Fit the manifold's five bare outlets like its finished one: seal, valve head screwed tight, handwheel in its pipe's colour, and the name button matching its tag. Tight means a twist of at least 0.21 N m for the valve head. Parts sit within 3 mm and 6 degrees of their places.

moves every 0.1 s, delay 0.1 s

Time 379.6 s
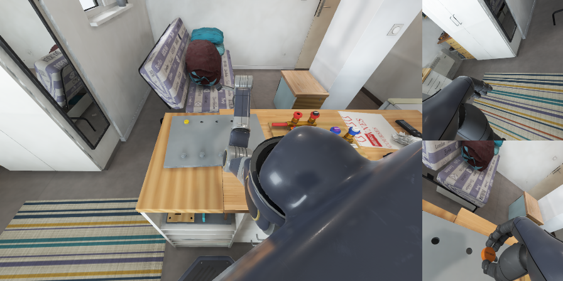C548 R540630425500600500520500598021t515529624i523564625m506564625r490543556l478542551e525612330 L373621242500600500570500429096t515512623i521394624m504394625r487393622l472396602e414605157 E455548

R552487494
R552487494500501500500
R553488494
R552488494500501500500
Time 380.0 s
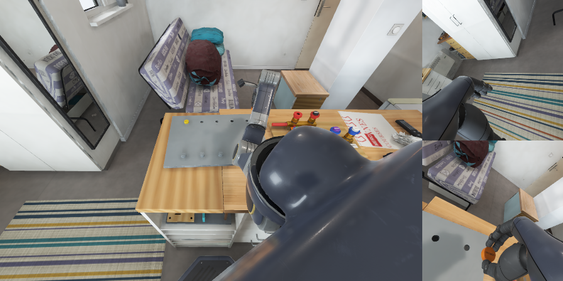C548 R563625423500600500521500598021t515529624i523564625m506564625r490543556l478542551e534609333 L373621242500600500570500429096t515512623i521394624m504394625r487393622l472396602e414605157 E455548

R552488494
R552488494500501499500
R553487494
R552487494501501500500
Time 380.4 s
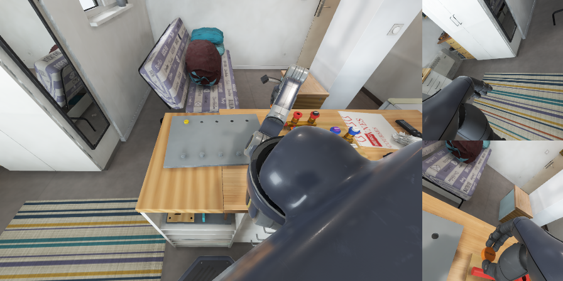C548 R586620420500600500522500597021t515529624i523564625m506564625r490543556l478542551e546602336 L373621242500600500570500429096t515512623i521394624m504394625r487393622l472396602e414605157 E455548

R550489494
R548491494500501500500
R542493494
R534495495
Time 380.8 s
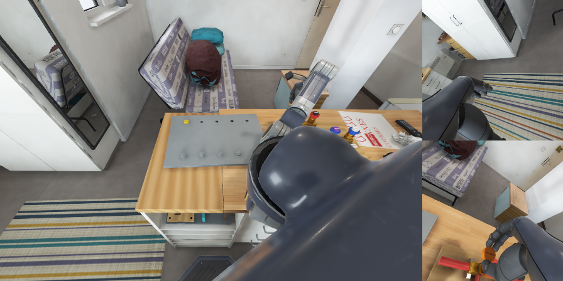C548 R607616418500600500524501597021t515529624i523564625m506564625r490543556l478542551e558592337 L373621242500600500570500429096t515512623i521394624m504394625r487393622l472396602e414605157 E455548

R525500497
R516503497
R507502498
hold
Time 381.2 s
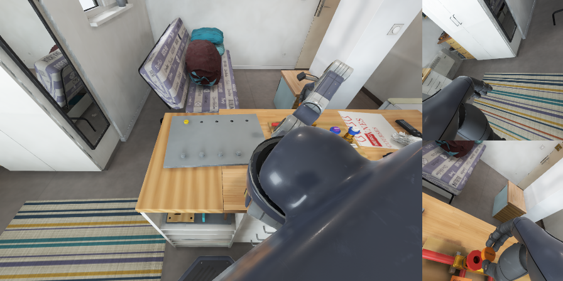C548 R615617417500600500524500597021t515529624i523564625m506564625r490543556l478542551e562588337 L373621242500600500570500429096t515512623i521394624m504394625r487393622l472396602e414605157 E455548

R500499498
R500499498
hold
hold
R500506498501499500500
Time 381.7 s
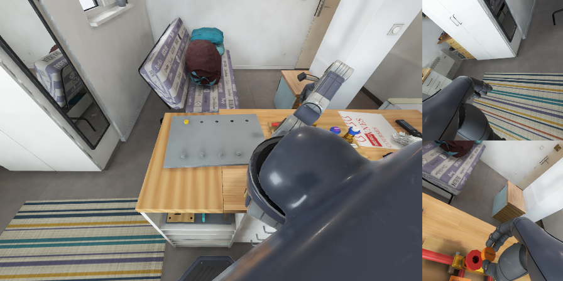C548 R615617417500600500524500597021t515529624i523564625m506564625r490543556l478542551e563588337 L373621242500600500570500429096t515512623i521394624m504394625r487393622l472396602e414605157 E455548

R499513498501498500500
R499516498500498500500
R500515499
R500512499500499500500
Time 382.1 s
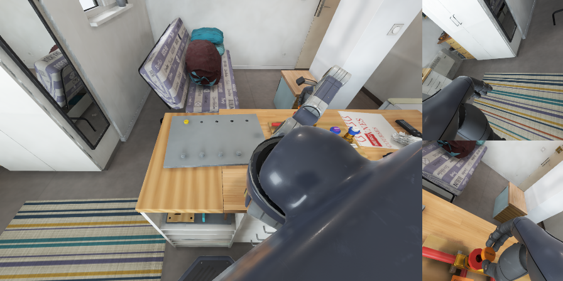C548 R615623417500600500521500598021t515529624i523564625m506564625r490543556l478542551e562591336 L373621242500600500570500429096t515512623i521394624m504394625r487393622l472396602e414605157 E455548

R500509498
R500507498
R500506498
R500506499
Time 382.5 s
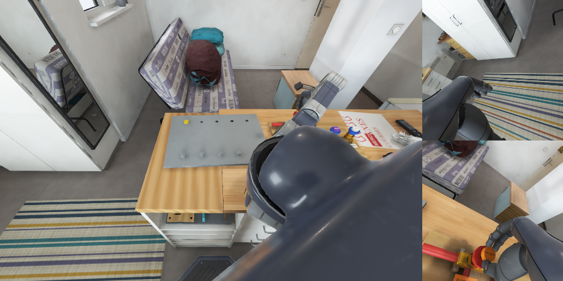C548 R615627417500600500521500598021t515529624i523564625m506564625r490543556l478542551e562592335 L373621242500600500570500429096t515512623i521394624m504394625r487393622l472396602e414605157 E455548

R500505499t500513497i500495499m499492497
R500503499
R500502499
hold
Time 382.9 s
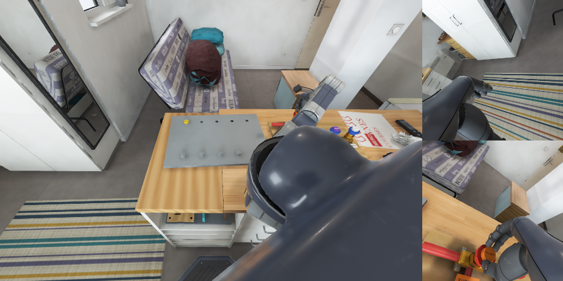C548 R615629417500600500521500598021t515529624i524564625m506564625r490543556l478542551e562593335 L373621242500600500570500429096t515512623i521394624m504394625r487393622l472396602e414605157 E455548

R500501498
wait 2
R500500498t500507499i500497500m500496499
R500499498t500501500i500500501m500499500
R500498499t500499500i500502500m500501500
R500497499t500497500i500503500m500503500
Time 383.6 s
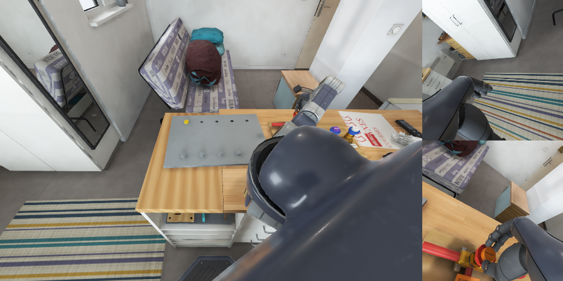C548 R615629417500600500521500598022t515527625i524565626m506565626r490543556l478542551e562593335 L373621242500600500570500429096t515512623i521394624m504394625r487393622l472396602e414605158 E455548

R500492499t500497499i500504499m500504499
R498486499t500496500i500504500m500506500r500499502l500499501
R489480499i500504500m500504500r500500504l501497503
R477478500r500499504l500499504
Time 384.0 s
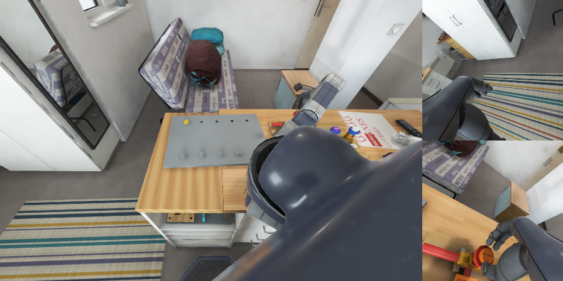C548 R614625417500600500521500598031t515524624i524569625m506570625r490542557l478541551e561593335 L373621242500600500570500429096t515512623i521394624m504394625r487393622l472396602e414605157 E455548

R464483501500499500500r500498506l500499503
R453491502500498500500t500498500i499502500m501502500r500498505l500501504
R449498503500497500500t500498500r500499504l501499504
R449502503500496500500l501499504
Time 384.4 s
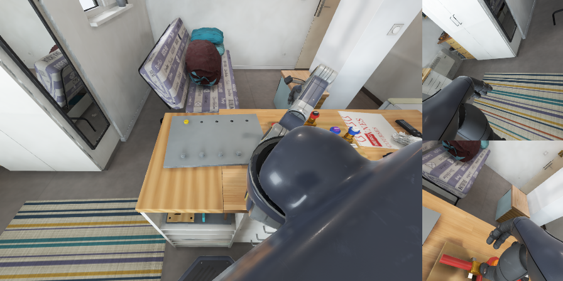C548 R596619419500600501519499598035t515522624i524572625m506572625r490540564l478540556e550600336 L373621242500600500570500429096t515512623i521394624m504394625r487393622l472396602e414605158 E455548

R449504503499497501500i500501500m500501500r500500502
R450505502499497501500
R450506502500497500500
R449507503500497500500
